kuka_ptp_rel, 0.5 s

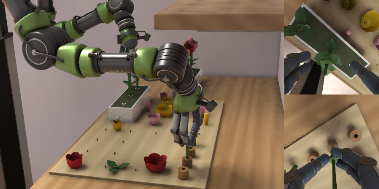R joints 8 26 67 38 -81 106, 651 -237 87, 0 0 -100, -44 -90 0, 6, tips 0 -12 146, 12 7 146, -12 14 147. L joints -3 -16 131 30 -87 135, 380 150 162, -1 0 -100, 58 -81 -1, 68, tips 0 41 146, 12 -44 146, -12 -44 146. Torso joints 768. Base. Camera 797 -1203 546, -25 91 -32, 97 25 -4

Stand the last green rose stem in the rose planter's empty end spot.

R: PTP_REL {A1 -0.77, A2 -1.54, A3 10.17, A4 -0.72, A5 -6.33, A6 5.95}
R: GRIP(1.8)
R: SET_thumb({thumb_x 0.0, thumb_y 1.0, thumb_z -0.7})
R: SET_index({index_x 0.0, index_y -1.0, index_z 0.3})
R: SET_middle({middle_x 0.0, middle_y -1.0, middle_z 0.0})
L: PTP_REL {A1 0.11, A2 4.06, A3 4.58, A4 0.39, A5 -7.76, A6 3.89}
L: GRIP(66.1)
